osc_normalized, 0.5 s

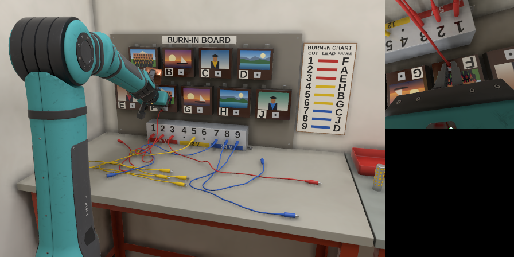R 797 207 952, 81 11 -57, -14 99 0, 10. Camera -325 -465 1277, 86 41 -30, 43 -90 -1

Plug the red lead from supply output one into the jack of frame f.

[0.063, 0.011, 0.002, 0.000, 0.000, 0.000, 1.00]
